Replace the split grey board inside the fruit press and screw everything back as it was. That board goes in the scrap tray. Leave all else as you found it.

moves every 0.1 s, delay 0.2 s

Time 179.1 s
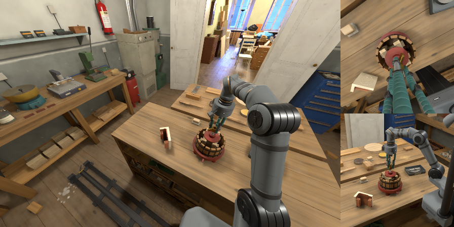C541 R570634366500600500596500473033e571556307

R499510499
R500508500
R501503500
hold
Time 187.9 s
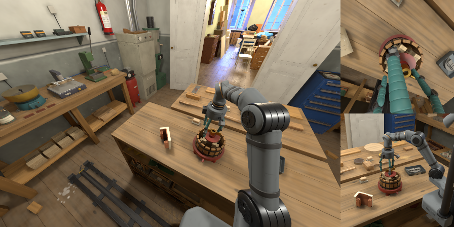C541 R563643365500600502566499575101e568557307

R494500487498492500500
R517499498499497500500
R532498514
R531498525
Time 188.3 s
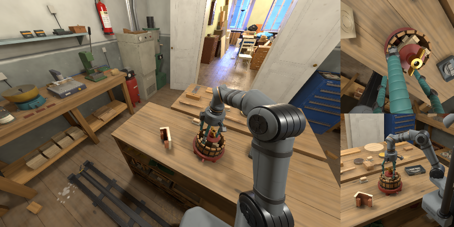C541 R562642359501600501556499583101e569554302

R518500520
R505500508
hold
hold
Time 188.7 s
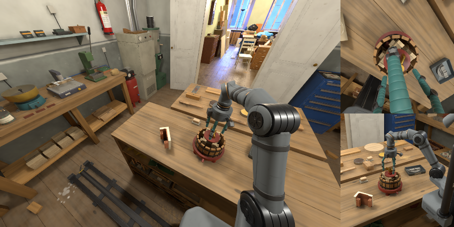C542 R570642366500600500556500583101e572558308

R500500501500504500460
R500500501500506500460
R500500500500504500460
R500500499500502500460
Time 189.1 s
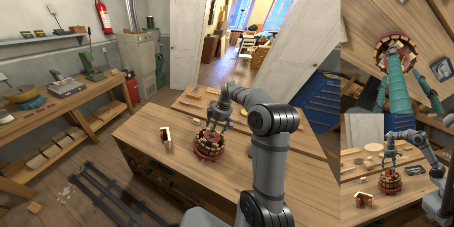C541 R570642366500600500560500580097e571557308

hold
R500500500500500500460
R500500500500500500460
R500500500500500500460
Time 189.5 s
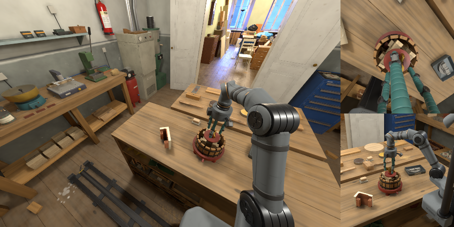C541 R570642366500600500561500579067e571557308

R500500500500500500460
R500500500500500500460
R500500500500500500464
hold
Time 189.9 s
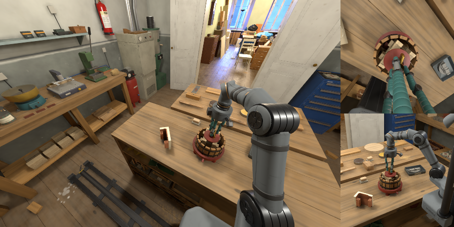C541 R570642366500600500561500579034e571557308

hold
hold
hold
R499500500500503500500
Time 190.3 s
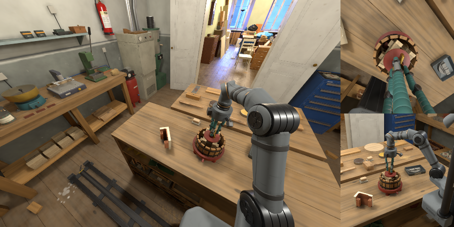C541 R570642366500600500561500579034e571557308

R499500500500518500500
R499500500500535501500
R499500500501544501500
R499500500501545501500
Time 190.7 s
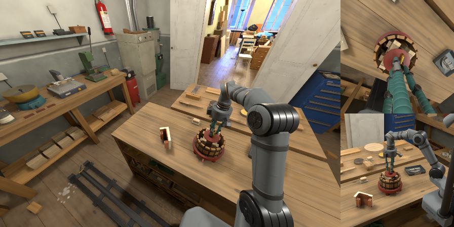C541 R570642366501600500580500560033e571557308

R499500500501546501500
R499500500501546501500
R499500500501545501500
R499500500501545501500
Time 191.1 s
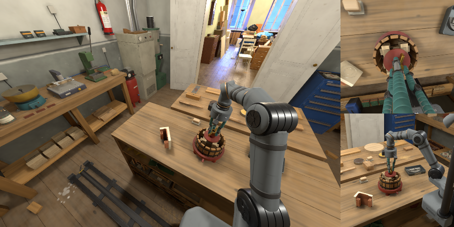C541 R570642366501600500600499505033e570557308

R499500500501546501500e502499499
R500500500501542501500
R500500500501527501500
hold
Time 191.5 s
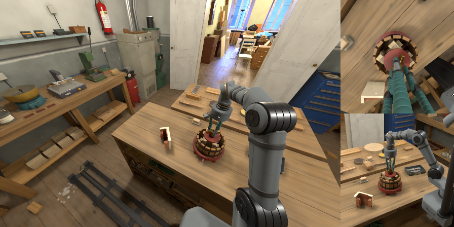C541 R570642366501600499578499437033e570557309

hold
hold
R499500500501501500523
hold
hold
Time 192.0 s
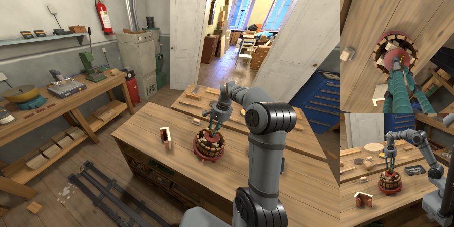C541 R570642366501600499572499431033e570557309

hold
hold
hold
R501492500
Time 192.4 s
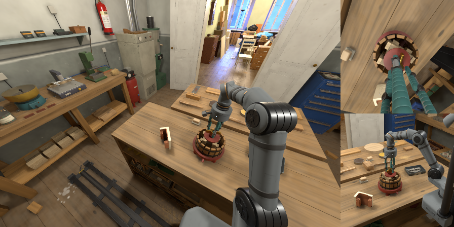C541 R570642366500600500572500430052e570556308

R500478500
R499465497
R499457492
R497462479500500500540
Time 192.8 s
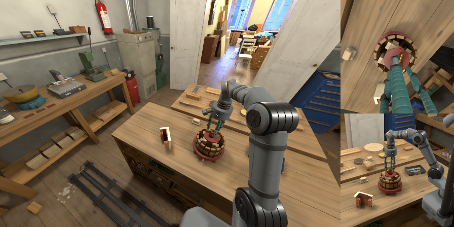C541 R570636366500600500572500430056e569555307

R495477463500500500540
R494491451499500500540
R494498447499500500540
R494500451499500500540
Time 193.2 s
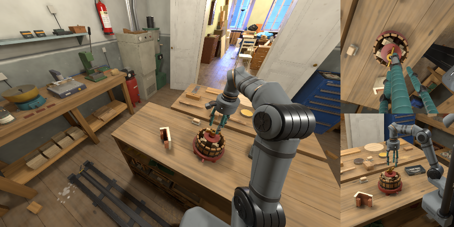C541 R568623355501600501572501430067e569549292

R495501458499500500540
R496501471498500501540
R498501487
R500501497499500500500
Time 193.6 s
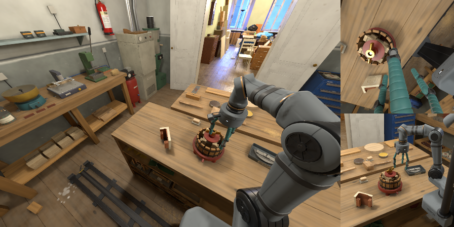C541 R566622336501600502572501430102e571545275

hold
hold
R500500500
hold
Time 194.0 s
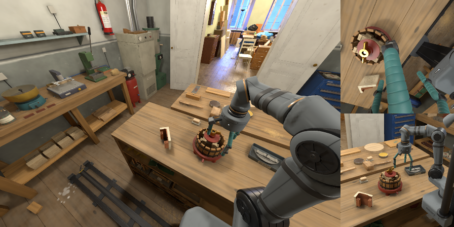C541 R565623334500600501572500430128e571545275

hold
hold
hold
hold
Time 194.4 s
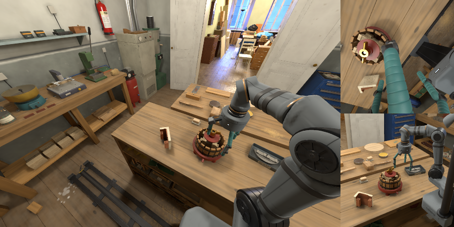C541 R565623334500600501572500430128e571545275

hold
hold
hold
hold
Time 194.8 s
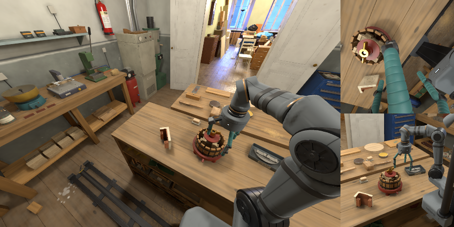C541 R565623334500600501572500430128e571545275

hold
hold
hold
hold
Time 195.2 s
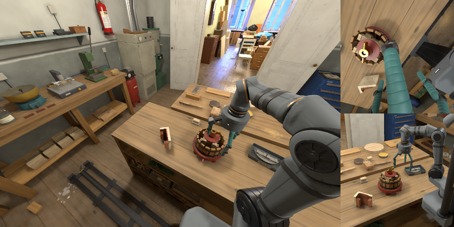C541 R565623334500600501572500430128e571545275

done
